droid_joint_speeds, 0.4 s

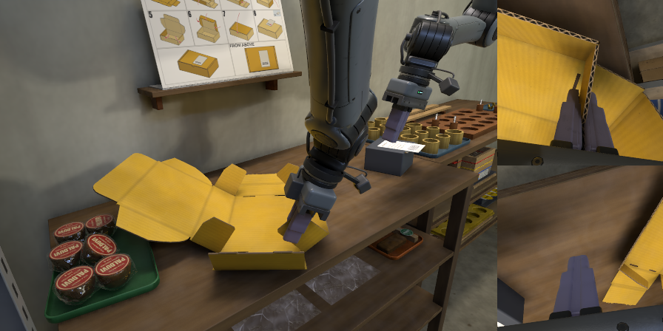R joints 9 30 -74 120 -32 -77 130, 197 -3 172, 22 20 -96, 32 91 26, 0. L joints 17 57 -87 104 3 -57 125, 272 307 53, 35 18 -92, -64 77 -9, 6. Torso joints 655. Base. Camera 2 729 390, 61 -70 -36, -77 -63 -7

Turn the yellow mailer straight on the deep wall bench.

[0.00, 0.00, 0.00, 0.00, 0.00, 0.00, 0.00, 1.00, 0.12, 0.11, -0.22, 0.01, 0.17, 0.36, -0.62, 1.00, 0.000, 0.000, 0.000, 0.000]
